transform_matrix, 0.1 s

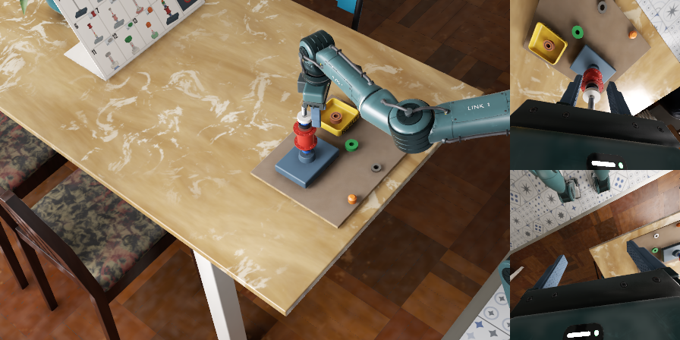R 286 40 364, 0 0 -100, 0 100 0, 110. L 541 455 201, 1 1 -100, -61 79 0, 46. Camera -449 1240 1573, 54 -32 -78, -60 -79 -9
right matrix: -1.000 0.001 -0.001 0.286 0.001 1.000 0.000 0.040 0.001 0.000 -1.000 0.364; gripper: 0.110
left matrix: -0.789 -0.615 0.007 0.541 -0.615 0.789 0.008 0.455 -0.010 0.002 -1.000 0.201; gripper: 0.046

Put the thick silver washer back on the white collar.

right matrix: -1.000 0.001 0.000 0.286 0.001 1.000 0.000 0.040 0.000 0.000 -1.000 0.364
left matrix: -0.789 -0.615 0.002 0.504 -0.615 0.789 0.003 0.422 -0.003 0.001 -1.000 0.194
